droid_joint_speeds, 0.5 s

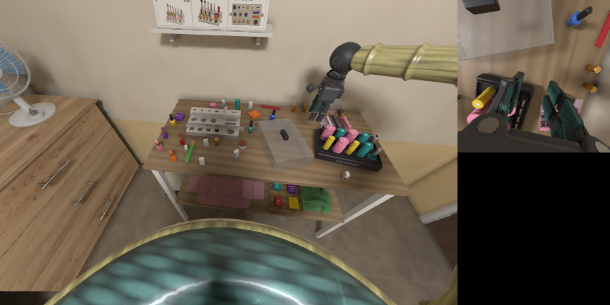R joints 121 46 57 101 -75 -74 -35, 776 -258 136, 8 -1 -100, 99 -12 9, 46. Torso joints 518. Camera 126 13 582, 63 11 -77, 18 -98 0

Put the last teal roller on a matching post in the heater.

[-0.08, -0.38, 0.07, -0.14, -0.06, 0.15, 0.27, 0.59, -0.002]
